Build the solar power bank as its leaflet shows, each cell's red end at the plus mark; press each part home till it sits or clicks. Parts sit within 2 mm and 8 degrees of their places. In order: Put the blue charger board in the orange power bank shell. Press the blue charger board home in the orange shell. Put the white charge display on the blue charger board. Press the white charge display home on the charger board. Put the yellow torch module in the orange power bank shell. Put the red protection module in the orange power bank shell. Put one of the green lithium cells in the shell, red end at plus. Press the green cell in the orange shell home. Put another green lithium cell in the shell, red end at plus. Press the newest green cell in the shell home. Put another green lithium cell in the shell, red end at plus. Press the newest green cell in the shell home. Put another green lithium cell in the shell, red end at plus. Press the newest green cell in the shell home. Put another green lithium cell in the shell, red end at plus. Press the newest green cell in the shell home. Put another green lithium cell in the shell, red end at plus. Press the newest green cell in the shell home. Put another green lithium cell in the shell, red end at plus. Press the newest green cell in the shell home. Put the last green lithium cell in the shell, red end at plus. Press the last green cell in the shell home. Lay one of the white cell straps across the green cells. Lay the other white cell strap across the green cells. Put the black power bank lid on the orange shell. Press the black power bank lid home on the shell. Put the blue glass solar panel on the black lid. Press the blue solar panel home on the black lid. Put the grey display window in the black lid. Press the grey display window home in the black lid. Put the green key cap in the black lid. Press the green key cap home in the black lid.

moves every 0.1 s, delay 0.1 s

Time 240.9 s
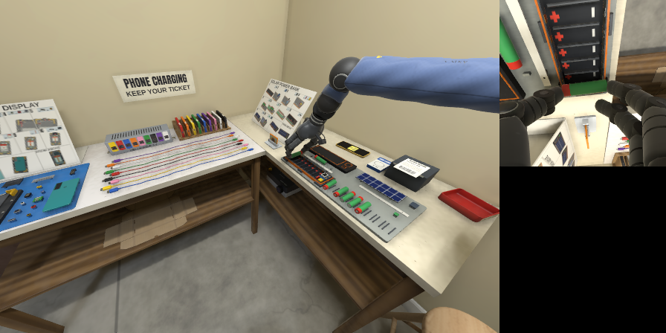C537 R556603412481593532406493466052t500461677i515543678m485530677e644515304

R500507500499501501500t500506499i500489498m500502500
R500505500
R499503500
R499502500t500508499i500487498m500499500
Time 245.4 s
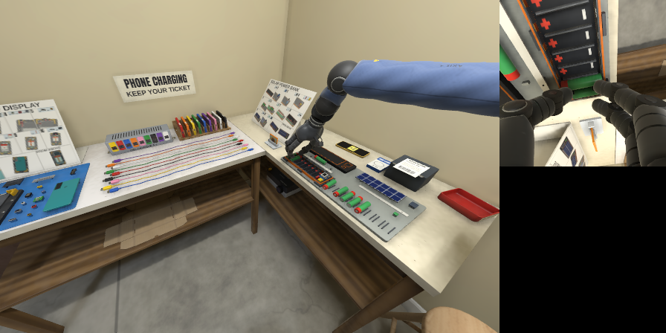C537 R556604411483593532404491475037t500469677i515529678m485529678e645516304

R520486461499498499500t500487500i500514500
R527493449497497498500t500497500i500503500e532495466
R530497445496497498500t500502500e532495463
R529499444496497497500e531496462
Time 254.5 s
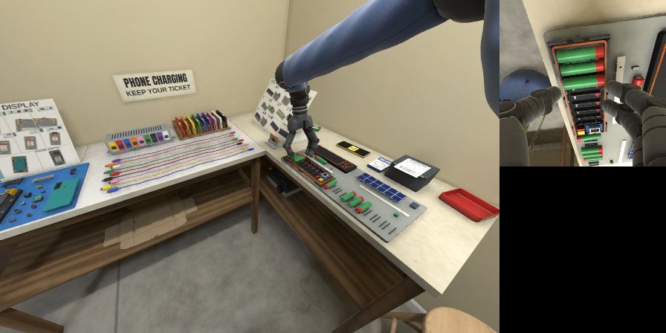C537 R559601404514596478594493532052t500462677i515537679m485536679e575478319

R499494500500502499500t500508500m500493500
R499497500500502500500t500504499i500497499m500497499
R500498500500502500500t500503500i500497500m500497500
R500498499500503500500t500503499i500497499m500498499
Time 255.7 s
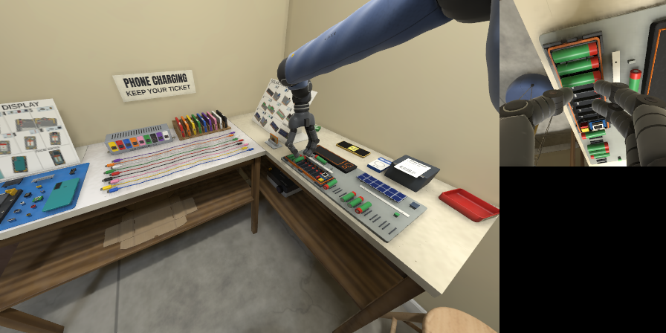C537 R559601405512597477597493523028t500474677i515525678m485525678e577479320

R499504499
R499504499
R498504500
R498505500
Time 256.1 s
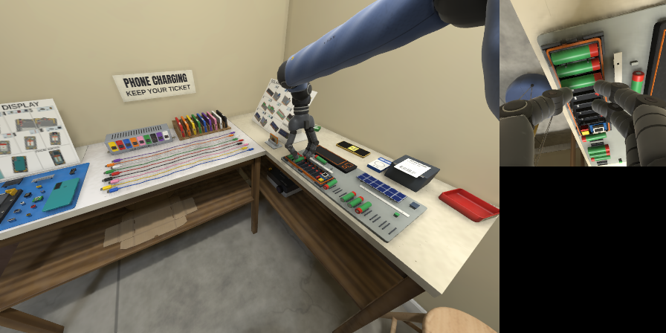C537 R559603405512597477597493523029t500474676i515525678m485525678e578480320

R499507499
R499508499
R499507499i500500501
R499505498
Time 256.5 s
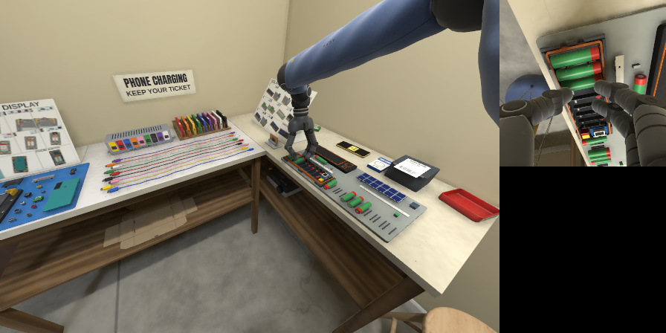C537 R559605405512597477597493523028t500474676i515525678m485525678e578481321

Rt500502500i500499500m500498500
Rt500506499i500496499m500495499
Rt500510497i500493498m500493498
R500504498t500509497
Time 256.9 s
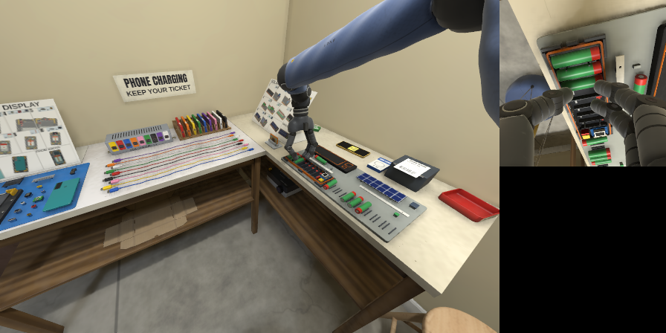C537 R559605405512597477597494524023t500476676i515523677m485521677e579481321

R502495496500502499500t500500499i500502500m500503500
R504485492502506498500t500484502i500516502m500517502
R508482484505517498500t500473503i500524502m500525502
R513487475508528497500t500477502i500521501m500522501
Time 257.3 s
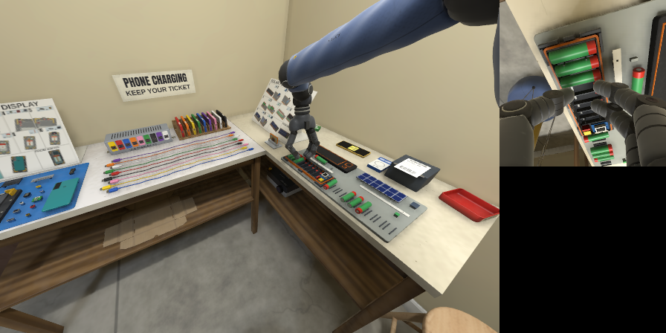C537 R561601402512597479599491512043t500467676i515532678m485532678e585478317

R516494471510536498500
R516497471511539498500
R515498472510541500500
R512498474509542501500
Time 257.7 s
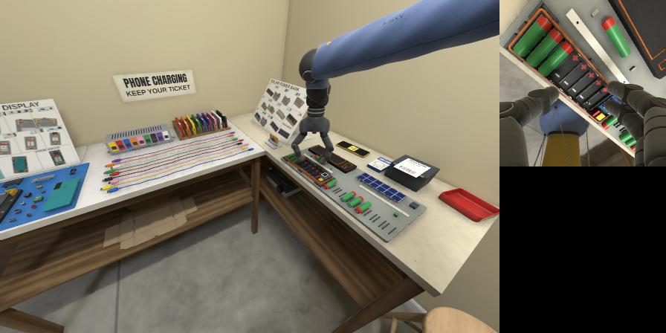C537 R567600390506599490590490457068t500454676i515545678m485545678e613479306

R512499475508543502500
R512499475508542503500
R512499476507542504500e550516472
R512498476506542505500e546516471
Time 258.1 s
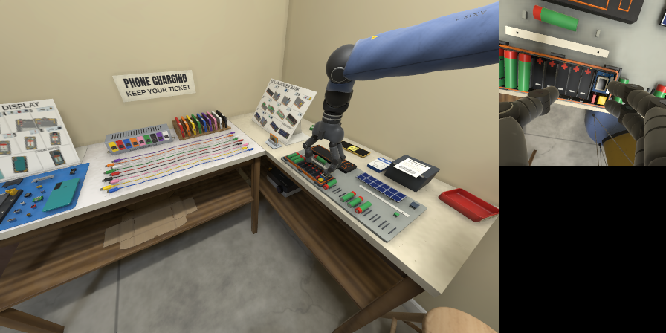C537 R572600381499600501549501413069t500454676i515545678m485545678e636485294

R511499476505542506500e544518470
R512499477505542507500e544522469
R512499477505542509500e542522467
R512499476504542510500
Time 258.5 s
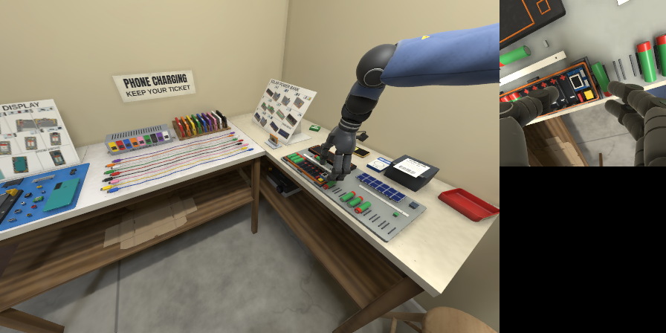C537 R577600371493599512489511401069t500454676i515545678m485545678e654493280

R513499475503541511500
R513499475502541512500
R513500474502540513500e535523459
R513500473501538514500e532522457
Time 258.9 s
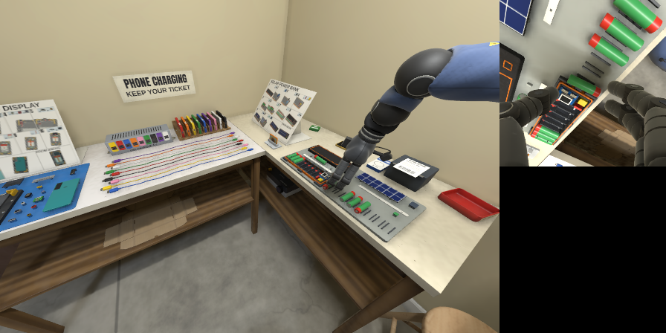C537 R583600361487596523434508426069t500454676i515545678m485545678e669502265

R513501474500533513500e529522459
R511503477500528511500e524522465
R508506484500521509500e518519473
R505508489500514506500
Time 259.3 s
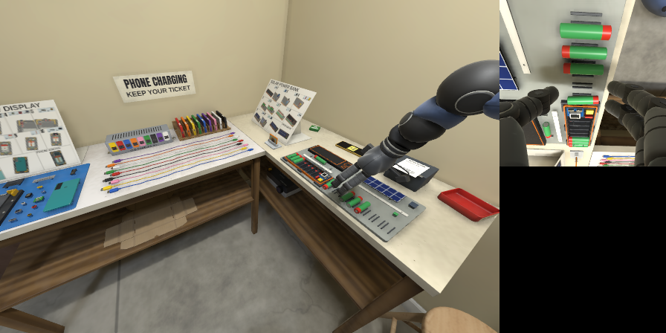C537 R588601352482594530409496459069t500454676i515545678m485545678e679510250

R502505494499508503500
hold
R498499500500500500500
hold
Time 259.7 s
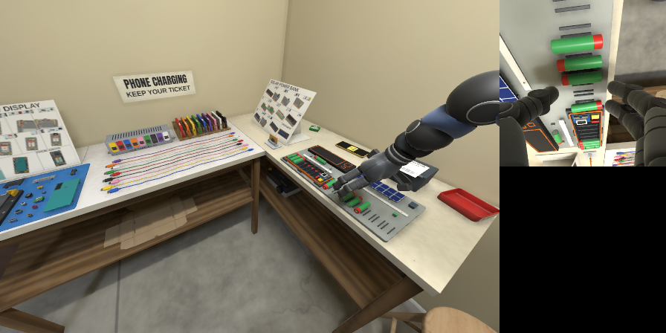C537 R588603351482593531406493466069t500454676i515545678m485545678e680512248

hold
R499503500
R499508500
R499510500
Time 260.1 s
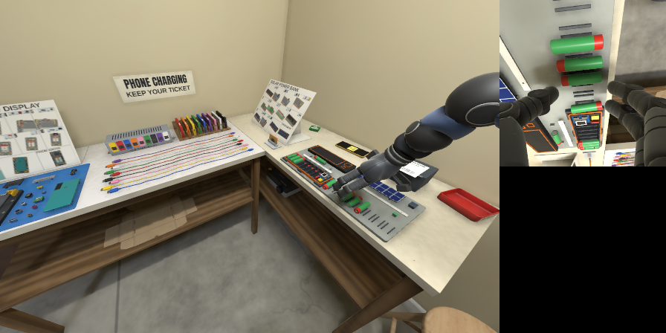C537 R588605351481593531406493466069t500454676i515545678m485545678e680513249

R499508500
R499506500
R499504499
R499502499
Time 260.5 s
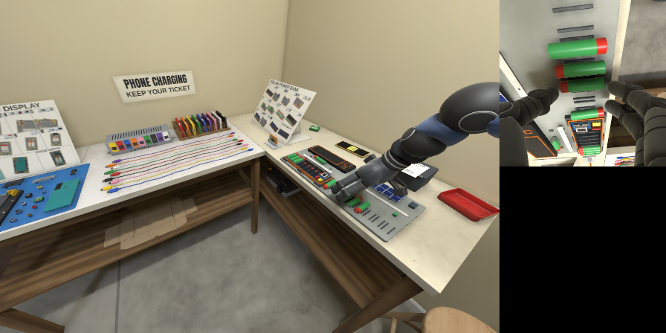C537 R588608351481593531406493465069t500454676i515545678m485545678e681515249

R499501499t500503500i500497500m500497500
Rt500505500i500495500m500495500
hold
Rt500505500i500495500m500495500
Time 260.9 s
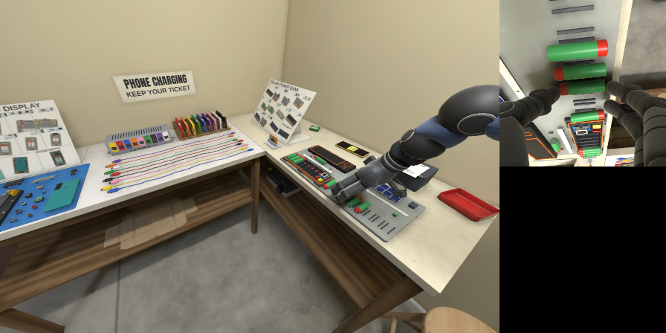C537 R588609351481593531406493465062t500457677i515542678m485541678e681515249

Rt500501500i500500501m500495500
Rt500504500i500497500m500498500
Rt500508498i500493499m500496499
R499499500t500512497i500490498m500494498
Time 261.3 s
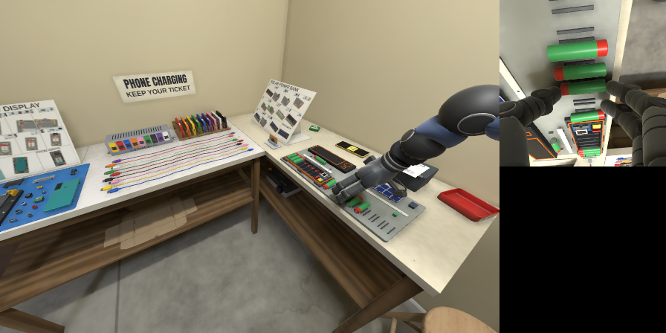C537 R588609351481593531406493465058t500459677i515542678m485538678e681515249

R499498500t500511498i500490498m500494499
R499490500t500511498i500487498m500494499
R497480502i500486498m500496500
R490478515i500485498m500497500e493487509
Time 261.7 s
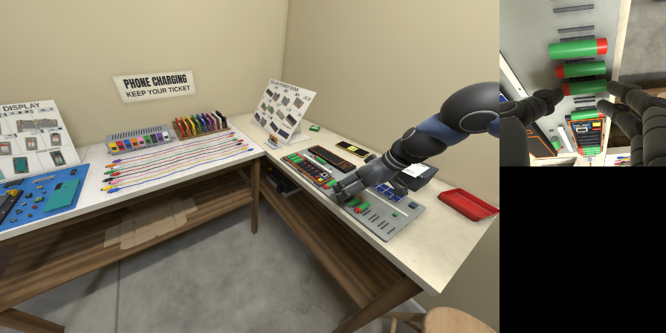C537 R588605351481593531406493465053t500462676i515543678m485531676e680514249

R481483531500500501500m500498500e484487527
R474490545500500500500e478490542
R471496551e475495549
R469498553e472497550
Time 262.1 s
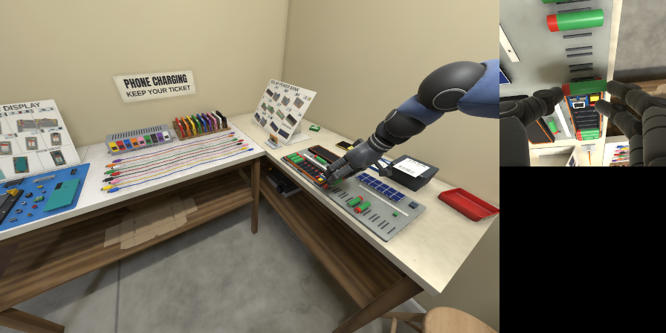C537 R579601368481593531406492465052t500462676i515542678m485529676e671508265

R469498553e470497548
R471498551e470500545
R472498549e471501541
R476499542e474502534
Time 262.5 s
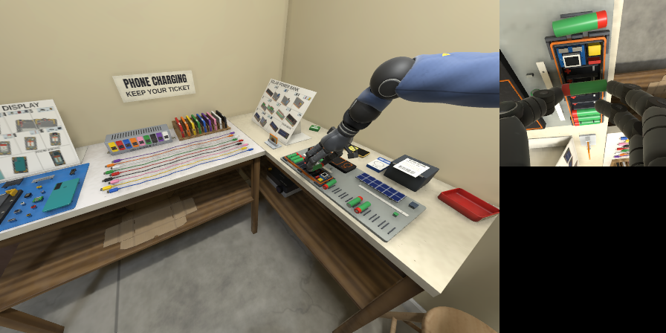C537 R568601390481593530407492465052t500462676i515542678m485529676e658506285

R480499535e478503527
R485501525e485505519
R489502517e490504513
R494501509e496504507
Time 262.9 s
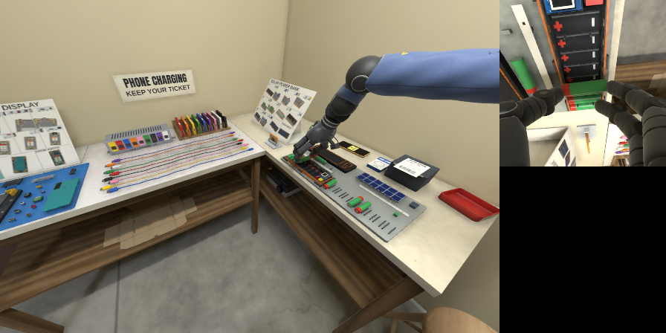C537 R562602401481593531406492465052t500462676i515542678m485529676e650507295

hold
hold
R499499499501500500500
hold
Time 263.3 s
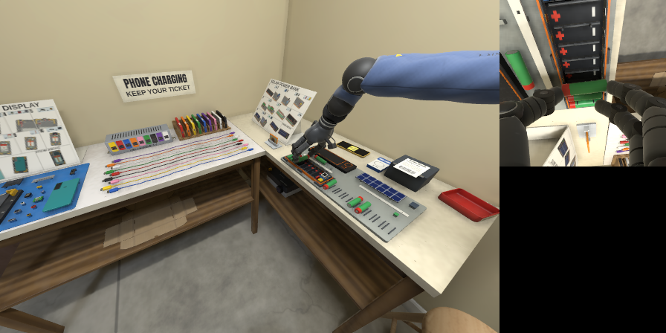C537 R561602402481593532406493465052t500462676i515542678m485529676e650507295

hold
R499501500
R500504500499501501500
R500506500
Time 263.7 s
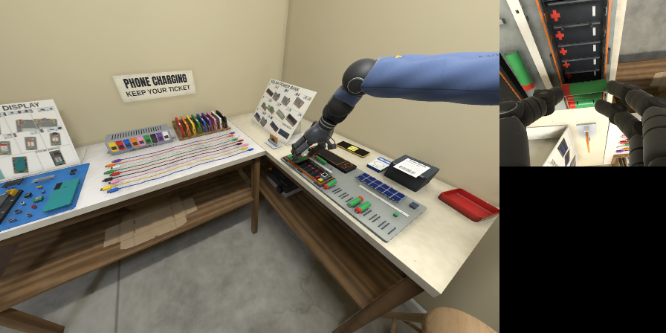C537 R561603403481593531406492466052t500462676i515542678m485529676e650508295

R500507499499500501500
R500506499
R499504500
R499502500
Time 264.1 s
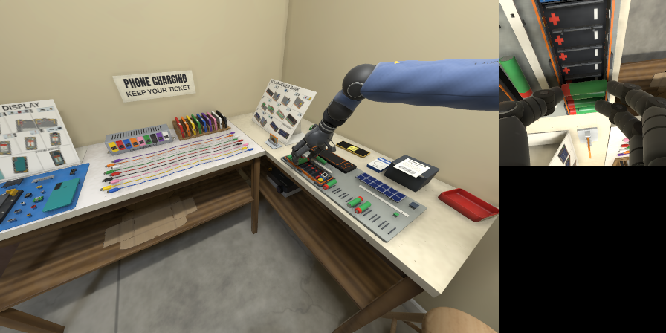C537 R562606402480593531406491466052t500462676i515542678m485529676e650510296

R499501499t500508499i500487498
R499500499t500503500i500495500
Rt500499500i500501500m500501500
Rt500498500i500502500m500502500
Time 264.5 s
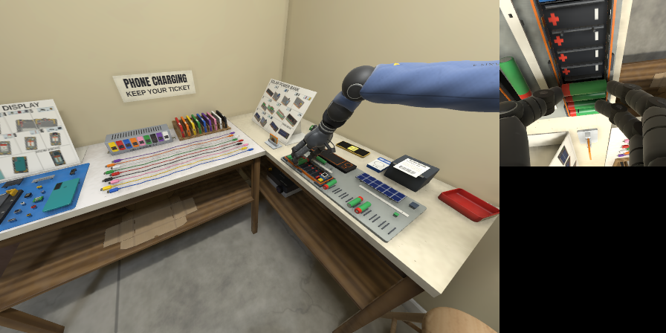C537 R562607402480593531406491466054t500460676i515544679m485529676e651511296

Rt500497500i500503500m500504500
Rt500496500i500504500m500505500
Rt500494500i500505500m500512501
Rt500496500i500502500m500512501
Ri500498499
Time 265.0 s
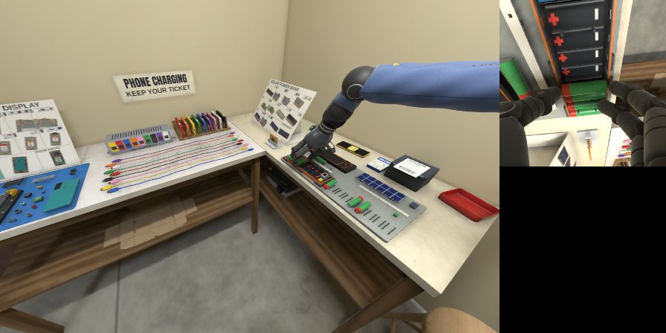C537 R562607402480593531406491466065t500455676i515548678m485537677e651511296

Ri500497500
R499498500m500502501
R499493500t500499500i500499500
R499487499t500503500i500497500m500497500
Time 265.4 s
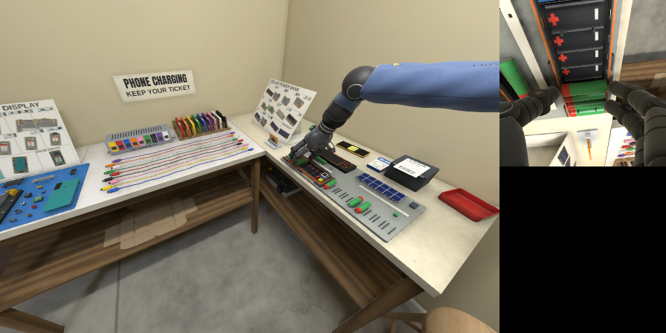C537 R562607403480593531406491466068t500454676i515545678m485544678e651510296

R499483499t500512500i500489500m500488500
R499483499i500488500m500488500
R498488500500501500500t500512500i500488500m500488500
R498494500500502500500t500511500i500487500m500489500
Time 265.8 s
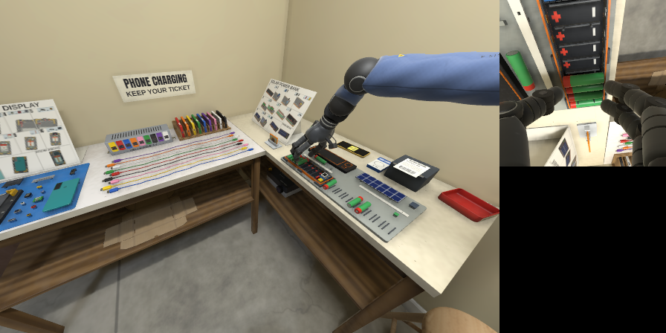C537 R562600402480593531406491466049t500464676i515536678m485534678e650508295

R498498499500503500500t500502500i500498500m500498500
R498498499500503500500t500501500i500498500m500498500
R498498499500503500500t500501500i500498500m500498500e499499500
R498498499500502500500t500507499i500493499m500494499e499499500
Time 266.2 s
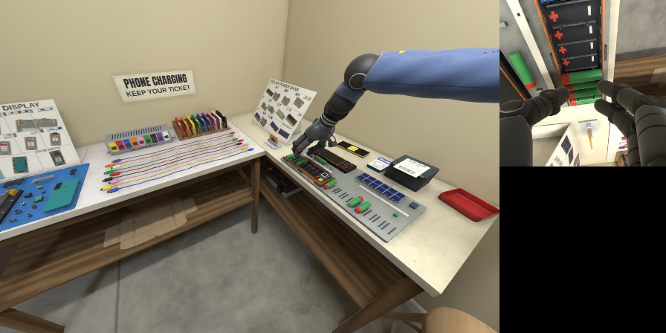C537 R561600402481593531405491470038t500469676i515530678m485529678e650507295

R498499499500502500500t500501500i500499500m500499500e500500500
R499500499500503500500t500504499i500496499m500496499
R499501499500503500500t500500501i500499500m500499500
R498501499500503500500t500504499i500496499m500497499
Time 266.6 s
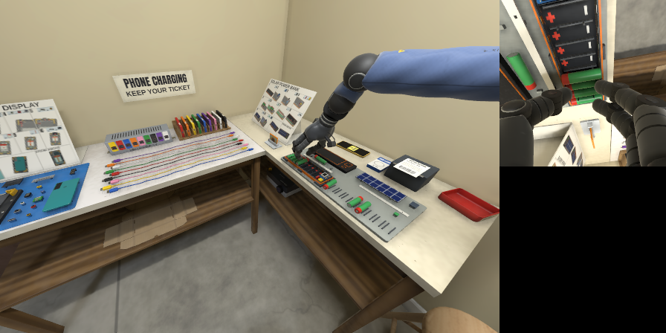C537 R561600402482593532404490474029t500473676i515526678m485525678e650506295

R498502499t500507498i500494499m500495499
R498503499t500499500i500500501m500501500
R499504500t500497501i500502501m500502501
R499504500
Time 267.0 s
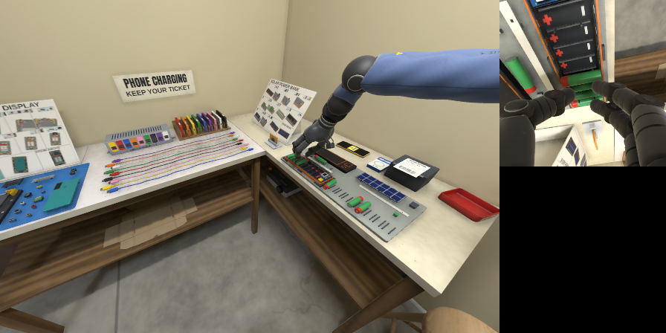C537 R561601402482593532404490475023t500477675i515522678m485523677e650507295

R499504499
R498504499
R498505499
R499507500
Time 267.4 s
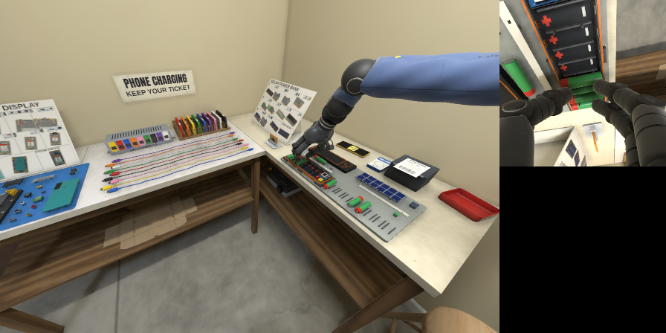C537 R561603402482593533404490475028t500474676i515524678m485525678e650508296

R499509500
R498509501i500502500
R498506500t500500501i500502501
hold
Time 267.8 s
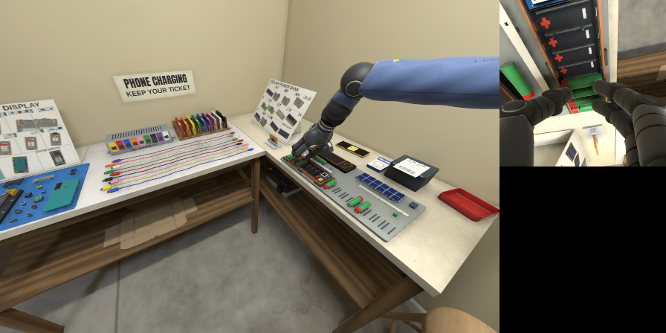C537 R561605402482593532404490475028t500474676i515524677m485525678e650509297

hold
hold
R500497497t500495501i500506501m500504500
R503489491t500485501i500516501m500512500
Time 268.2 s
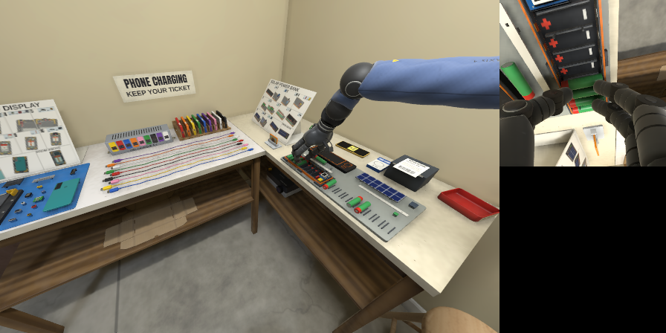C537 R561605402483593532403491476028t500474676i515524677m485525678e650509296

R512486475500499501500t500478500i500524500m500520500
R521488458501498500500t500483499i500516500e530496464
R528494447501497500500t500491499e536499455
R530497444500497499500i500501500e537502451
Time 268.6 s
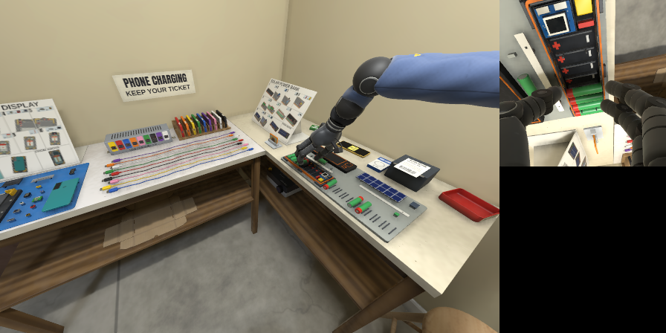C537 R568601390482593533404491474067t500454677i515545678m485543678e661507282

R531500443499497499500e536506449
R530500443499497499500e534506447
R529499444499497499500e533508445
R528500446499497499500e529510446
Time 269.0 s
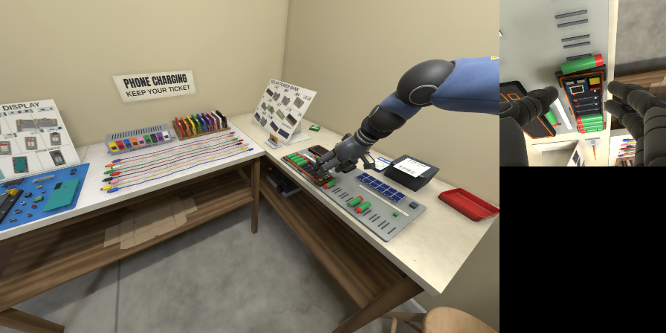C537 R580601366482593533405492470070t500453676i515545678m485545678e675509260

R525500453499497499500e524511451
R520501462e519510459
R513504473499498500500e513510471
R508507483
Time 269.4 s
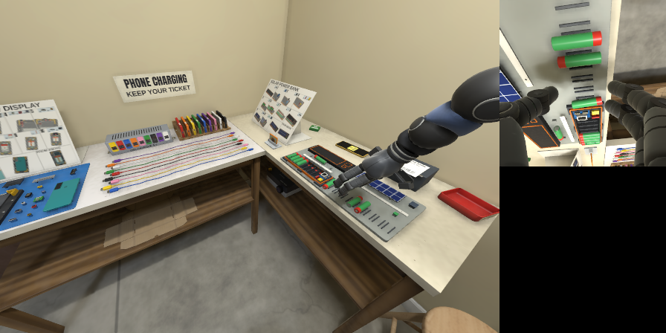C537 R590601348481593532406493467070t500453676i515545678m485545678e682513243

R503505492
R500501497
hold
hold
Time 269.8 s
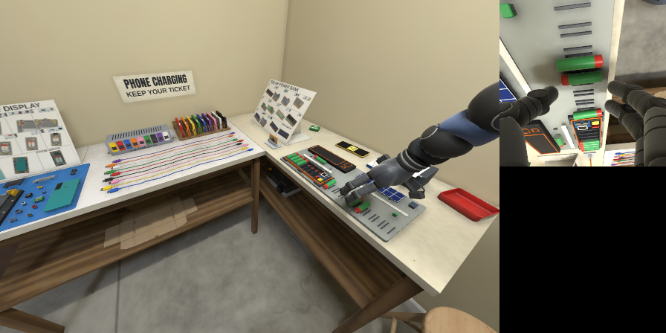C537 R592603345481593532406492466070t500453676i515545678m485545678e683514241

R499503499
R499507499
R499509499
R499508499
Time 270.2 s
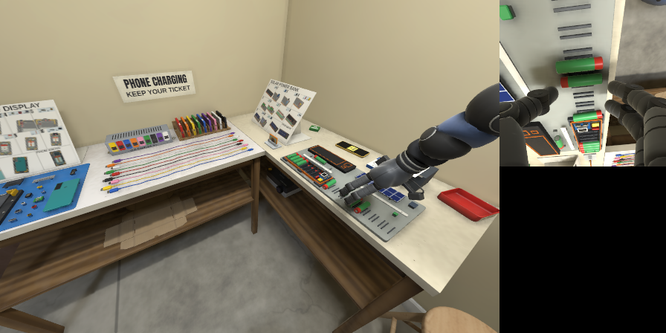C537 R592606345481593531406492466070t500453676i515545678m485545678e684516241

R499506499
R499504500
R499502500
R499501500t500504500i500496500m500496500
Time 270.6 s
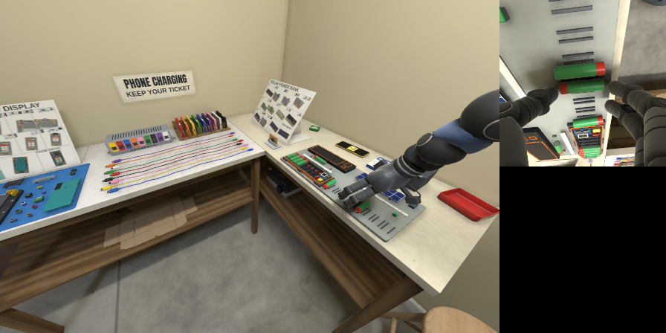C537 R592608345481593531406492466070t500453676i515545678m485545678e684517242

Rt500505500i500495500m500495500
Rt500505500i500495500
Rt500505500i500495500m500495500
Rt500501500i500499500m500499500
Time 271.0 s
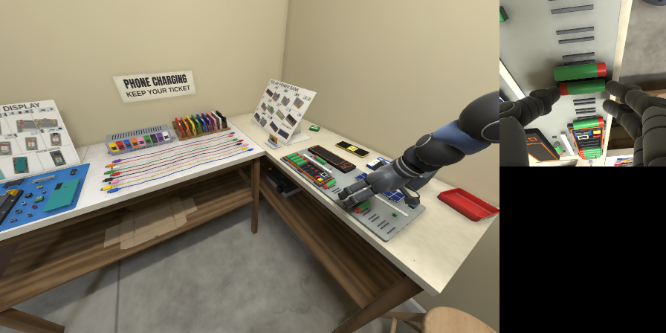C537 R592609345481593532406492466062t500457677i515541678m485541678e684517242

Rt500504499i500496499m500497499
Rt500508499i500493499m500495499
Rt500512498i500490498m500492499
R499497499
R499488499t500512498i500487498m500494499
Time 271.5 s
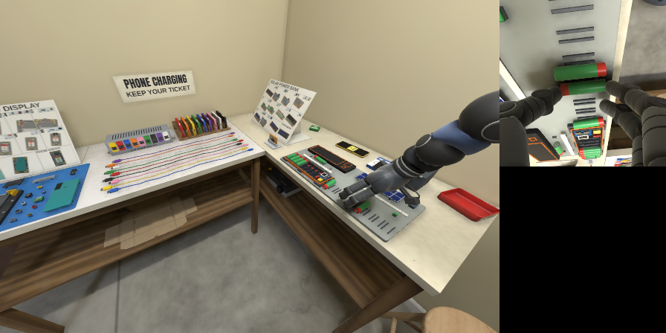C537 R592609345481593531406492466055t500460676i515541678m485534677e684517242

R497479503i500485498m500495499
R489479518t500511498e490486516
R479484534e483485535
R473491548t500510498i500486498e477488549
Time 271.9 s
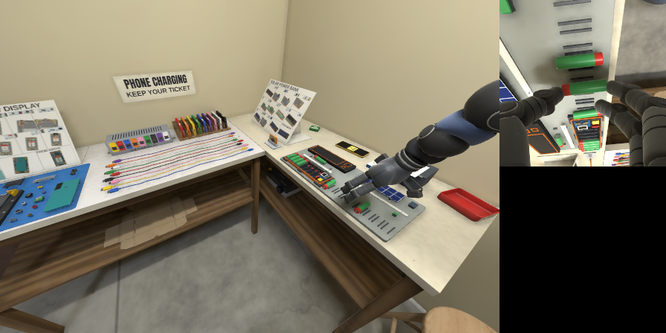C537 R589602350481593532406492466052t500461676i515542678m485529676e680512249

R470496553t500509498i500487498m500501500e474492553
R469498554t500507498i500488498e472495553
R470498554t500507499m500502501e471497551
R471498552m500502501e470499548
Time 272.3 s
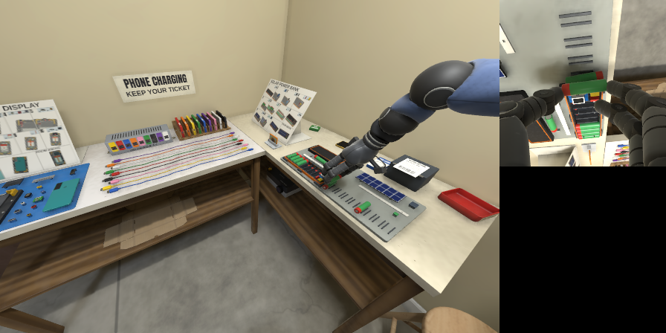C537 R578601372481593531406492466052t500461676i515542679m485529676e668508271

R472499549t500508499i500486498m500501501e471500543
R475499543
R480499535
R486501525i500488498
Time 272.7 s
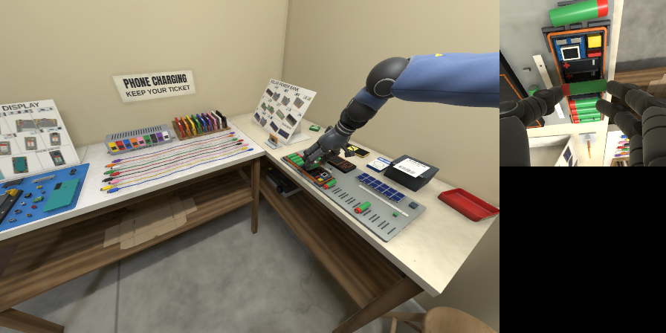C537 R567601391481593530406492466053t500461677i515542679m485530677e657507287

R491502517t500507498i500489498
R495501508t500507499m500501500
hold
Ri500488498
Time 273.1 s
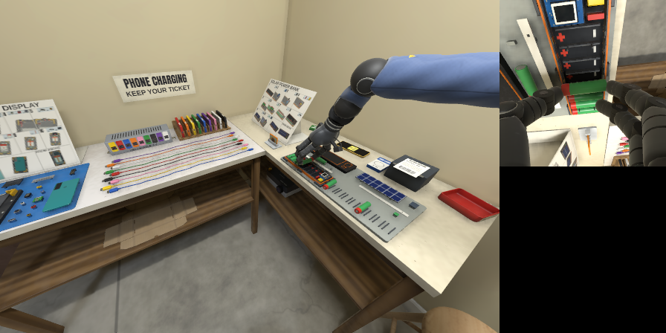C537 R564602398481593531406492466053t500461677i515542678m485531677e654508291

R499499499
hold
R499502500
R499504500500501500500
